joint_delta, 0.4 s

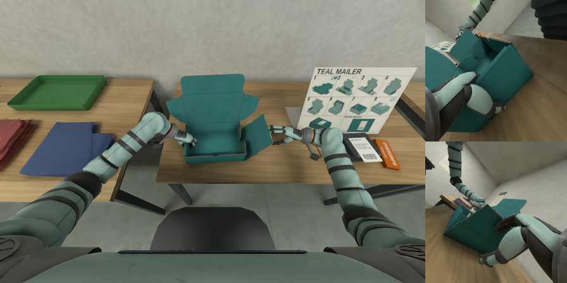R joints 17 35 2 79 143 -94 -52, 454 -249 91, 13 70 -71, 26 66 70, 57, tips 13 4 105, 18 74 105, 3 72 104. L joints 35 33 -34 88 99 -83 -33, 455 109 14, 1 -5 -100, -2 100 -5, 5, tips 12 -25 104, 18 -43 99, 3 -43 97. Torso joints 262. Base. Head 0 52. Camera 120 -1 595, 53 0 -85, 0 -100 0

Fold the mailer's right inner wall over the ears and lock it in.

R528488437603370576565501t500501499i500500500m500501501 L497497501494499503494495t502478492i500504498m503511493 B500500500
